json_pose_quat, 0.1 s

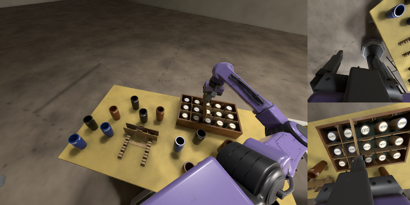R 382 -554 177, 2 -2 -100, -69 -72 0, 2. L 379 376 302, 0 0 -100, 0 -100 0, 94. Base. Head -29 49. Camera 118 -39 702, 58 -32 -75, -48 -87 0
{"right": {"position": [0.382, -0.554, 0.177], "rotation": [0.005, 0.928, -0.373, 0.015], "gripper": 0.002}, "left": {"position": [0.379, 0.376, 0.302], "rotation": [0.000, 1.000, 0.000, -0.002], "gripper": 0.094}, "base": [0.000, 0.000, 0.000], "head": [-0.506, 0.850]}

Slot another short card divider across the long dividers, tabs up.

{"right": {"position": [0.381, -0.560, 0.173], "rotation": [0.008, 0.925, -0.379, 0.016], "gripper": 0.000}, "left": {"position": [0.379, 0.377, 0.302]}, "head": [-0.505, 0.850]}
